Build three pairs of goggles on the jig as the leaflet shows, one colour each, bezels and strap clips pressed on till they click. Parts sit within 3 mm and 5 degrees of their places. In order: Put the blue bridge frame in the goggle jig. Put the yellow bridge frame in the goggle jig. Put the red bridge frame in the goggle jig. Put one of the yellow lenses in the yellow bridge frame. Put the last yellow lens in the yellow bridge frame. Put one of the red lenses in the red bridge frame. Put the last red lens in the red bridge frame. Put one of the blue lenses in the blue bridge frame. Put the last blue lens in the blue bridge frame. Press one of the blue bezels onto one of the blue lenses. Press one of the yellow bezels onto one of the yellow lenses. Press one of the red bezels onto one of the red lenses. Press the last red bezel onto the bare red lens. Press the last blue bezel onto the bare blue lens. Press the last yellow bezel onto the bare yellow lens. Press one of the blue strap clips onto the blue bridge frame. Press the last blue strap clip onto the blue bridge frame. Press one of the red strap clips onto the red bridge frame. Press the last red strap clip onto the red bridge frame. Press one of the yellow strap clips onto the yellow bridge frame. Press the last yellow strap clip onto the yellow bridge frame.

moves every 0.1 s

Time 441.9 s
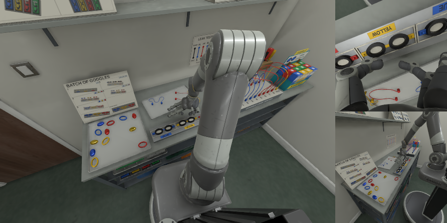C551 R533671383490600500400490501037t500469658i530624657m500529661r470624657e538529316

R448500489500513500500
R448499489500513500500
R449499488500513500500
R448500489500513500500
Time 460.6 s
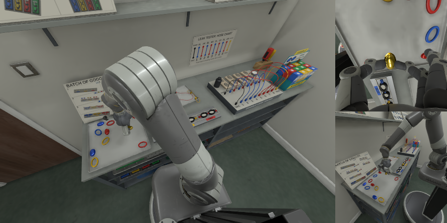C551 R443665352499600503482496598019t500476658i530595676m500518660r470595676e492531294

R551500513
R551500513500499500500
R550500513
R550500513500499499500
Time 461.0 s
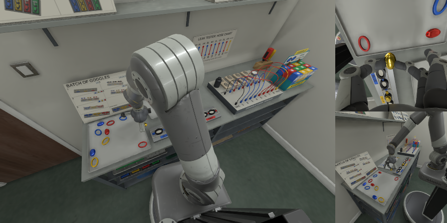C551 R465664358498600504480496598019t500476658i530595676m500518660r470595676e503527296

R550500512
R550500512500499499500
R550499513500498499500
R550500513
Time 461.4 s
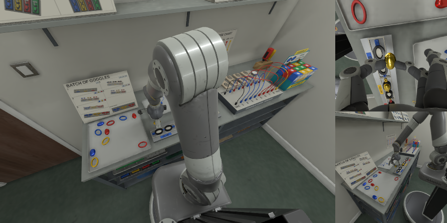C551 R488664364499600504477496597019t500476658i530595676m500518660r470595676e512525297

R550500512499499500500
R551500513
R551500513500499499500
R550500512e509500506
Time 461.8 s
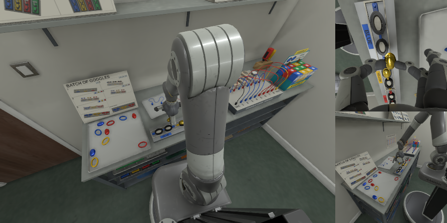C551 R511664370499600503476497597019t500476658i530595676m500518660r470595676e519524299

R550500512500499499500e508501508
R550502513
R550505513500499500500
R549508512501498500500
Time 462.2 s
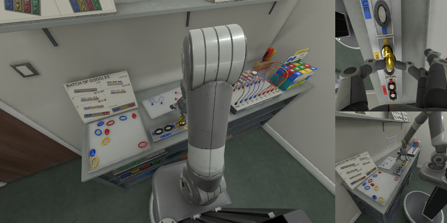C551 R533666375498600503474497596019t500476658i530595676m500518660r470595676e523525305

R543513511
R535518509500499499500
R522520506
R510517502
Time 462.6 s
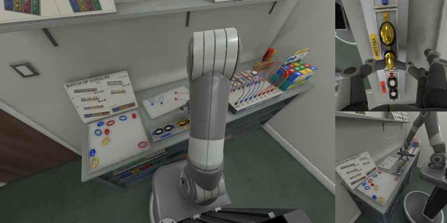C551 R546674379499600502472497596019t500476658i530595676m500518660r470595676e527529315

R503509500
hold
hold
R500502500500498500500
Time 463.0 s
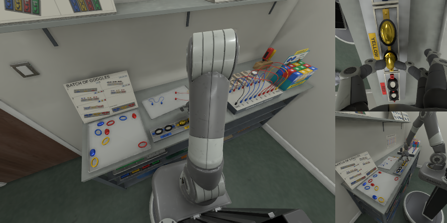C551 R546675379499600503472497596019t500476658i530595676m500518660r470595676e527530317

R501504501500497500500
R501504501
R500503500
R500503500
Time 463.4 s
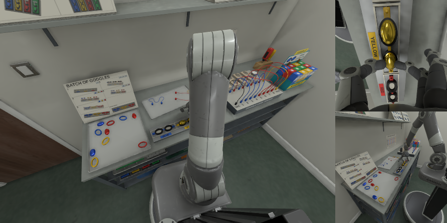C551 R547677379499600503470497595019t500476658i530595676m500518660r470595676e528531318

R500503500
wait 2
Rt500504498i500499500m500494497r500499500
Rt500501499i500499500m500498499r500499500
Rt500499500i500501500m500501500r500501500
R500500500t500498500i500501500m500502500r500501500
Rt500496500m500504500
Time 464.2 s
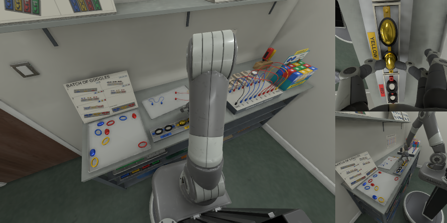C551 R547678379499600503470497595021t500475658i530596676m500519660r470596676e528531319

R500499500t500494500i500505498m500508500r500505498
Rt500493500i500516491m500510500r500516491
Ri500519489r500519489
Ri500519487r500520486
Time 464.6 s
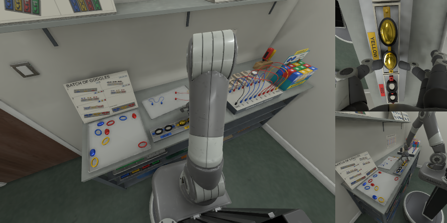C551 R547677379499600503470497595037t500469658i530611667m500529661r470611667e528531319

Ri500514489r500514489
Ri500510492r500510492
hold
Rr500503498
Ri500501499
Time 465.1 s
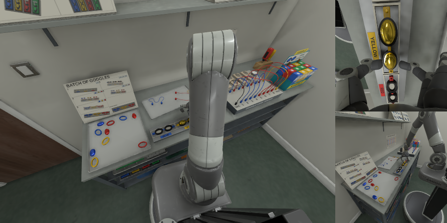C551 R547677379499600503470497595039t500467658i530624657m500530661r470625657e528531319

hold
hold
R499498500
R494490499
R485482497500502500500
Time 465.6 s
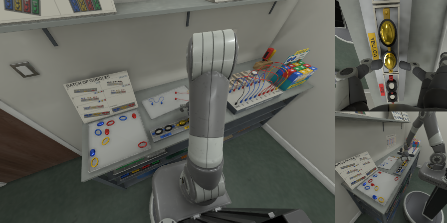C551 R545676379499600503470497595039t500467658i530624657m500530661r470625657e527530317

R470485495500506500500
R455492494500509500500
R449497493500509500500
R448498492500509500500
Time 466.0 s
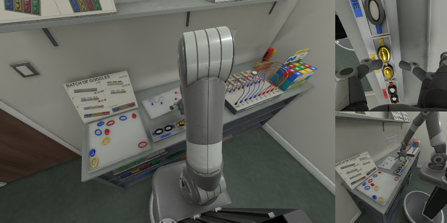C551 R528671376499600503481497598039t500467658i530624657m500530661r470625657e521527309

R449499492501510500500
R448500492501510500500
R448500492500509501500e476502491
R449500493500509501500e476503492
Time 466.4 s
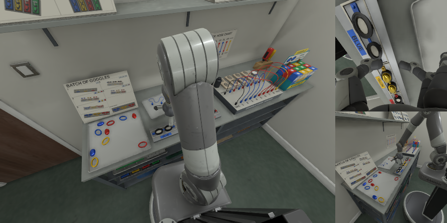C551 R505671372500600504497496600039t500467658i530624657m500530661r470625657e511527305

R449500493500510500500
R449500492500510500500
R448500492500509501500
R448500492500509501500
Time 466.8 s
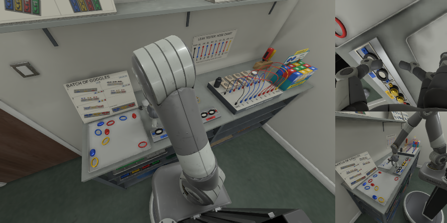C551 R481671369501600504512496599039t500467658i530624657m500530661r470625657e500530301

R449500493501509500500
R449500493501509500500
R449500492500509501500
R449500492500509501500
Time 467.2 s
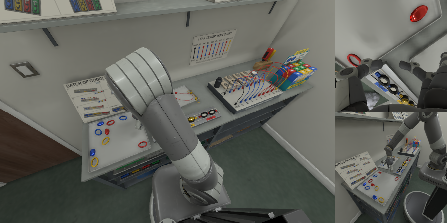C551 R458671366502600505527495596039t500467658i530624657m500530661r470625657e489534298

R449500492501510501500
R448500492501510500500
R449500493500509500500
R449500493500509501500e473519491
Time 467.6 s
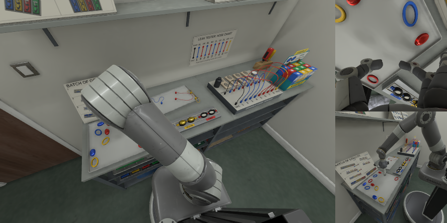C551 R435671362503600505541494591039t500467658i530624657m500530661r470625657e477541294

R449500493501509501500
R448501492501509500500
R449503493500510500500
R450505493500510501500
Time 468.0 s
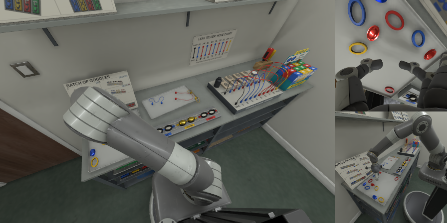C551 R412671358504600505555493583039t500467658i530624657m500530661r470625657e464551291

R454508493501509501500
R461512494501509501500
R474515496500507501500
R488515499500505501500
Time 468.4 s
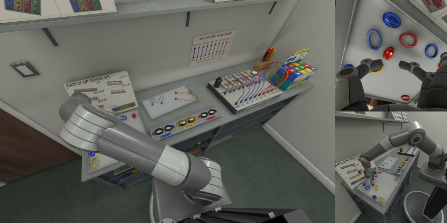C551 R395676356505600505566493575039t500467658i530624657m500530661r470625657e455563290

R497509500
hold
hold
hold
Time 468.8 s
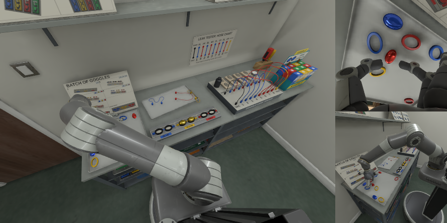C551 R394679356505600505567493574039t500467658i530624657m500530661r470625657e454565290

R500506500500501500500
R501513500500502500500
R501514501500502500500
R501511501
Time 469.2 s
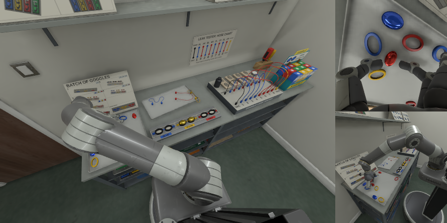C551 R394683356505600505569493572039t500467658i530624657m500530661r470625657e453567291

R500507500
R500505500
R500503500
hold
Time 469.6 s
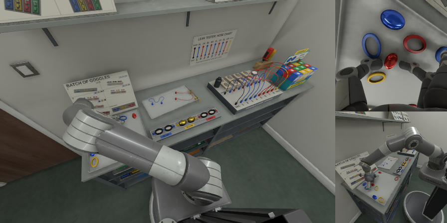C551 R394686356505600505569493572039t500467658i530624657m500530661r470625657e452568291

hold
Rt500505500m500495500
Rt500506500
Rm500494500
Rt500504500m500494500
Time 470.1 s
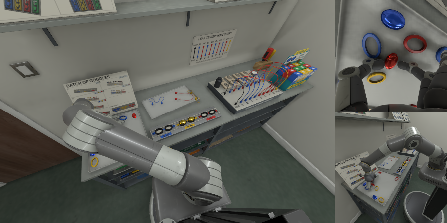C551 R394686356505600505569493572030t500472658i530624657m500525660r470625657e452568291

Rm500494500
Rt500503500m500494500
Rt500503500m500494500
Rt500500499m500499500
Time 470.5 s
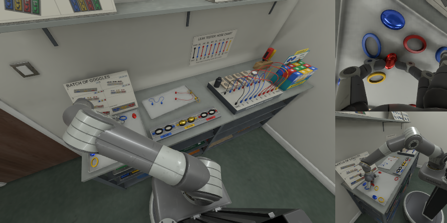C551 R394686356505600505569493572022t500474659i530624657m500519661r470625657e452568291

Rt500501499i500499501m500497498
R500501500t500502498i500495504m500495497r500497503
Ri500493506m500495497r500494505
Rt500504499i500492506m500493497r500492506
